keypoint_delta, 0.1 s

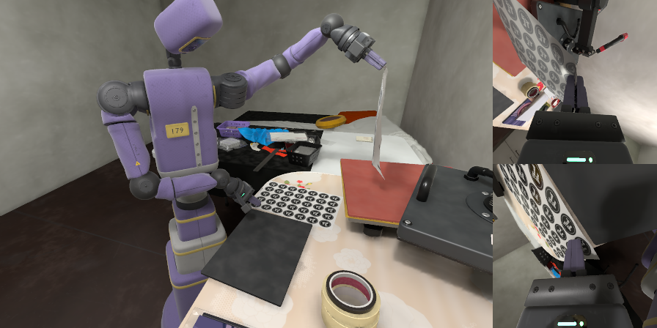R 22 503 755, 66 70 27, -65 71 -26, 0. L 366 53 742, 65 57 -50, 45 -82 -35, 2. Camera 519, -1 42 91, 100 3 0

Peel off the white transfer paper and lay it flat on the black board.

R500503500500500500499500500 L500500500498504501502497498
